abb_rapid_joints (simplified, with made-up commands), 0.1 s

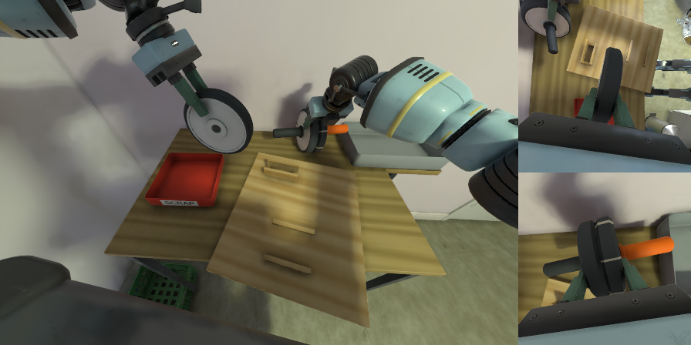R joints 126 12 -88 55 -105 65 -152, 763 -69 834, 48 16 -86, 32 -95 0, 57. L joints 163 45 -116 90 -42 75 -55, 549 195 981, -1 -46 -89, -100 4 -1, 28. Torso joints 262. Base. Head 12 49. Camera 233 16 1160, 65 13 -75, 20 -98 0
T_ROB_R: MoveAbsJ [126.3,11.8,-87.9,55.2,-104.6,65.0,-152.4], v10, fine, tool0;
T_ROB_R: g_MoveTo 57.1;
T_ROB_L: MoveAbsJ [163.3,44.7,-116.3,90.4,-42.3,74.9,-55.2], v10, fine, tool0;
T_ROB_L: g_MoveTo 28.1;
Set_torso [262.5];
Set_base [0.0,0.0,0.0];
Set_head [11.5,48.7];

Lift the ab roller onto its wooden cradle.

T_ROB_R: MoveAbsJ [127.1,11.7,-87.5,55.0,-103.9,66.2,-152.8], v40, fine, tool0;
T_ROB_R: g_MoveTo 17.8;
T_ROB_L: MoveAbsJ [163.3,44.8,-116.2,90.4,-42.3,74.9,-55.2], v10, fine, tool0;
T_ROB_L: g_MoveTo 0.1;
Set_base [0.0,0.1,0.0];
Set_head [11.4,48.7];
